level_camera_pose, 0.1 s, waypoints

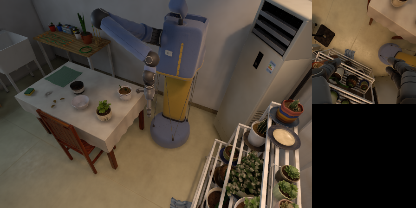R -30 913 858, 0 100 -1, 2 1 100, 129, tips 0 -76 177, 15 75 178, -15 75 178. Base. Camera 2140, 1 72 69, 100 -2 0
R492728465500600499502501600129t500500500i500500500m500500500 B500500500

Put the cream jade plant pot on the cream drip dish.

Rt500498499m500501500 B483504458
